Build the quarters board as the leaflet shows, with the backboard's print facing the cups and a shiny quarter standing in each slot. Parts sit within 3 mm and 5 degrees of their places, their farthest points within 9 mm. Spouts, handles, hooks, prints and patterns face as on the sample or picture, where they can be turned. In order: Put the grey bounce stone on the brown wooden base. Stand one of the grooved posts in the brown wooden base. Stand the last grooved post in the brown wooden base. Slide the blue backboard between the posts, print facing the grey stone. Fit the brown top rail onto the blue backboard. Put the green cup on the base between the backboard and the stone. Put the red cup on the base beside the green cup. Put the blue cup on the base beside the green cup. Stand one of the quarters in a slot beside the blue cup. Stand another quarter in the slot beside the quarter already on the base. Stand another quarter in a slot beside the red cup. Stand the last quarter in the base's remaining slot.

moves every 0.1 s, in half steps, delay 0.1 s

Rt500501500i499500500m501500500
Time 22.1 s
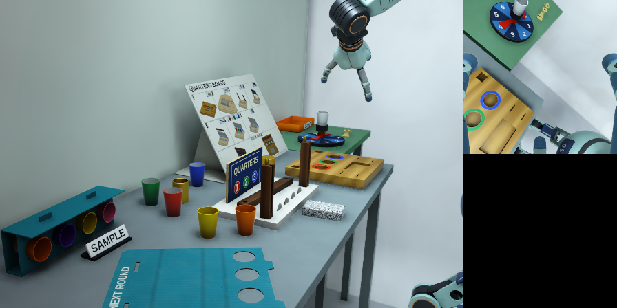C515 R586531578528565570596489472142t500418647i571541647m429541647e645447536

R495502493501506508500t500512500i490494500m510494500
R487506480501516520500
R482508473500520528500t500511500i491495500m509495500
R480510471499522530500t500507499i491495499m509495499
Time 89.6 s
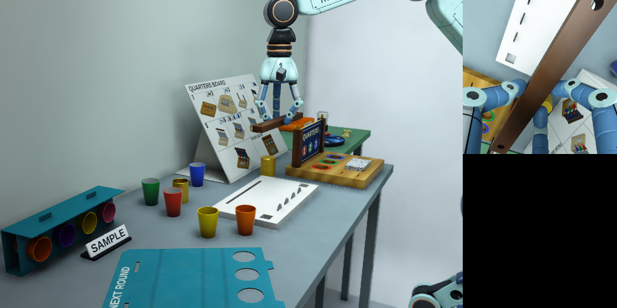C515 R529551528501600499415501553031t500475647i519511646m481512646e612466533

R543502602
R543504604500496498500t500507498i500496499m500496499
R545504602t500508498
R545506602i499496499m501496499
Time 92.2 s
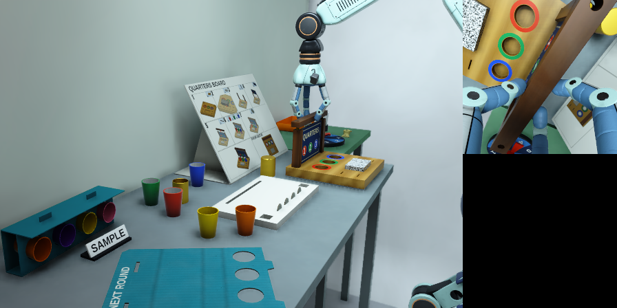C515 R556559577503600499414503551033t500474647i520512646m480512646e627458549

R496472501t500505498i499498499m500497499
R482478509t500506498i498497499m502497499
R471494516m503497499
R478502513t500507498i498495499m504497499
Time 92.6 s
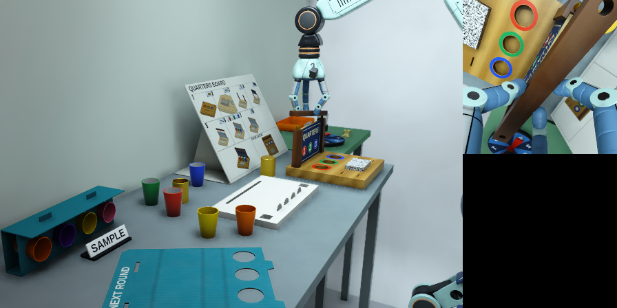C515 R554555578502600499414503551033t500475647i520513646m479512646e627458549

R491500505502498500500m503498499
Rt500506498i501494500m500499500
Rt500505498i502495500m498501501
R500502500t500504498i503497500m497502501
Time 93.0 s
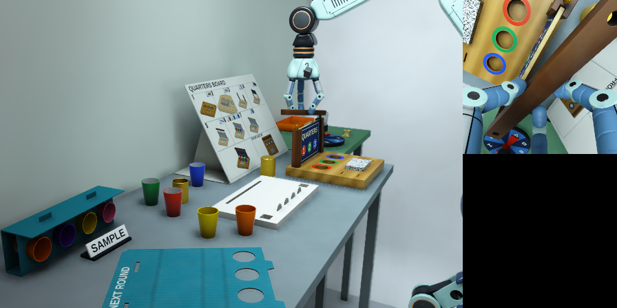C515 R552555579503600499414503551031t500474647i518513646m481510645e625459550

R509502493502500500500t500503499i502498500m499502500
R520504487506500499500m499501500
R522508485510500500500t500504499i500497499m501500499
R518510489512500500500t500505498i497496498m503497498
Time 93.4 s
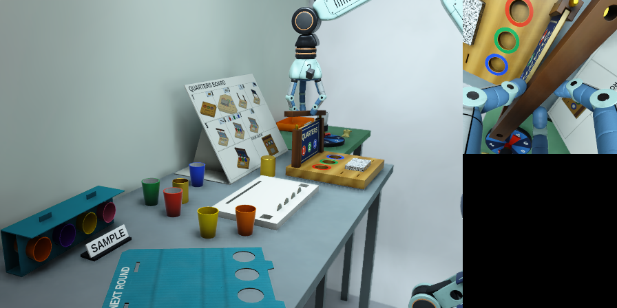C515 R553555578503600502414502551033t500475647i520514646m479513646e627458549

R509506493510500502500
R503502496504500501500t500506498i496497499m503496499
R500500500t500507498i496497499m504496499
Ri496496499m504495499
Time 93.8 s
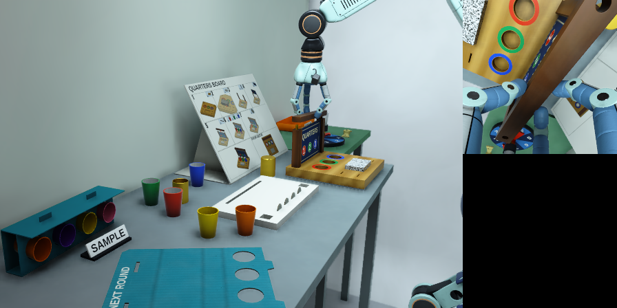C515 R556557576502600508414498551031t500475646i519512645m481513645e629456546

Ri498496499m503495499
R500504500502500498500t500505498i500497499m500496499
R498506500507500497500t500504499i502498500m499497500
R498508498507500495500t500503499m497497500
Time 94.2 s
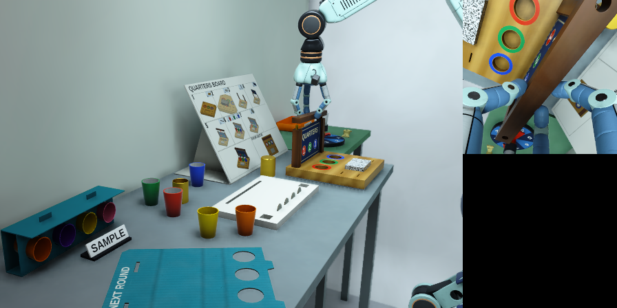C515 R556557576503600509414498551030t500475647i518512645m482513645e628456547

R498508498507500495500i503499500m497498500
Rt500503499i503499501
Rt500502499m498499500
Rt500504499i500498500m500498500
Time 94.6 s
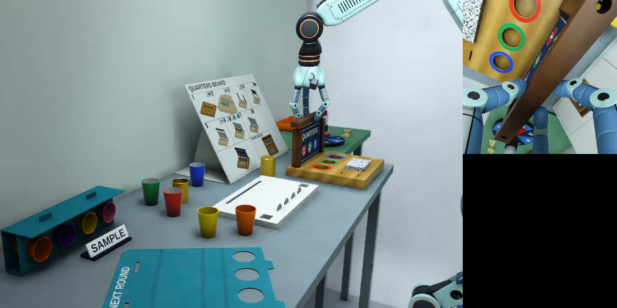C515 R555558576506599513414498551033t500475647i520513646m480513646e627457546

Rt500505498i498497499m502497499
R500500500t500506498i496496498m503496499
R502504500
R502506498500498500500t500505498i498497499m502497499
R502508498m501497499
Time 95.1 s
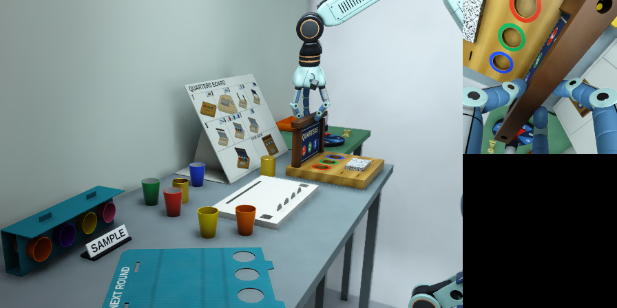C515 R556559576506599513414498551032t500475647i519512646m480512646e627457546

R502508498498498500500t500503499i500498500m500498500
Rt500501500i500499500m500499500
R500502500t500499500i501500500m499500500
Rt500497500i503501500m497501500
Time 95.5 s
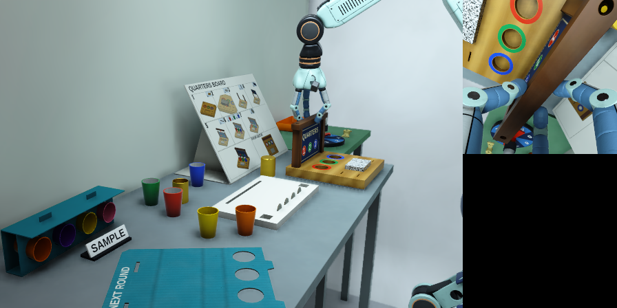C515 R556560576506599512413499550033t500475647i520513646m480513646e626457546

Rt500495500i505502500m495503500
Rt500487499i514506500m487507500
Rt500489500m489506501
Ri509504501m492504501
Rt500498500
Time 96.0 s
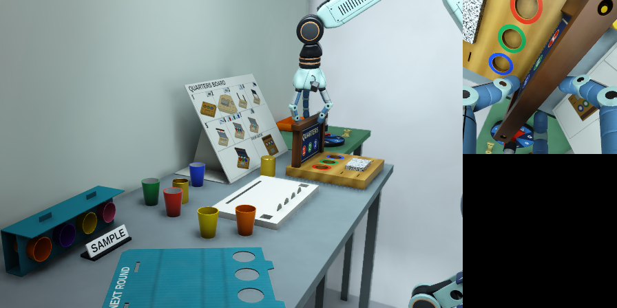C515 R556560576506599512413499550054t500464646i530518646m470518646e626457546

Ri501500500m499500500
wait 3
R498500502
hold
hold
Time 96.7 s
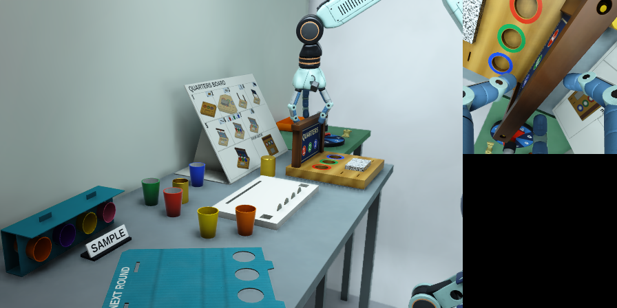C515 R556560576506599512413499550060t500462646i533519646m467519647e626458546

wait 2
R506512503487502506500
R509528507476502511500
R507554507480500509500
R502578502
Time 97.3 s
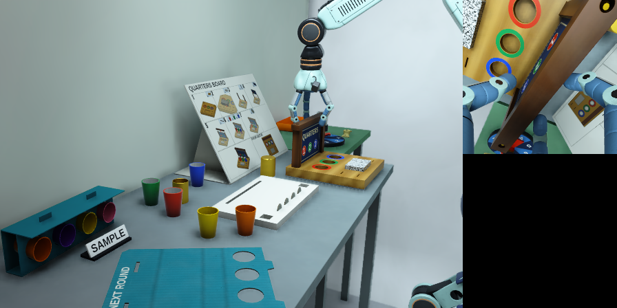C515 R556563577502600504414500551060t500462646i533519646m467519647e627458548

R500584498
R500576500
R500556500
R500536500
